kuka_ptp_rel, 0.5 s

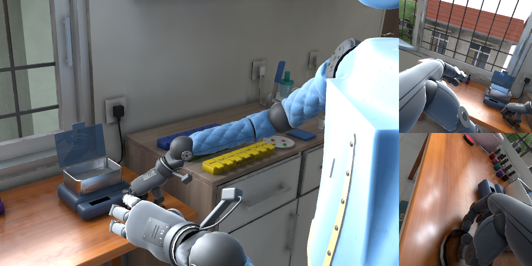R joints 27 50 -39 85 43 -40 7, 544 -380 719, 5 -9 -99, 96 29 2, 0, tips 17 36 107, 25 54 108, 6 43 69, -13 40 61. L joints 14 28 -24 128 47 -45 46, 448 42 974, 5 -86 -51, -96 10 -26, 96, tips 17 13 122, 29 -106 123, 6 -107 125, -18 -107 121. Torso joints 347. Camera 356 688 1381, 3 -93 -36, -100 -5 4

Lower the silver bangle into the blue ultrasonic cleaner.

R: PTP_REL {A1 1.13, A2 2.57, A3 0.61, A4 3.85, A5 2.55, A6 -3.04, A7 -0.35}
R: GRIP(0.3)
R: SET_thumb({thumb_x 1.0, thumb_y 1.4, thumb_z -0.6})
R: SET_middle({middle_x 0.0, middle_y 0.0, middle_z -3.2})
R: SET_ring({ring_x -0.1, ring_y 1.0, ring_z -2.1})
L: PTP_REL {A1 -0.06, A2 0.02, A3 0.02, A4 0.05, A5 -0.01, A6 0.02, A7 0.00}
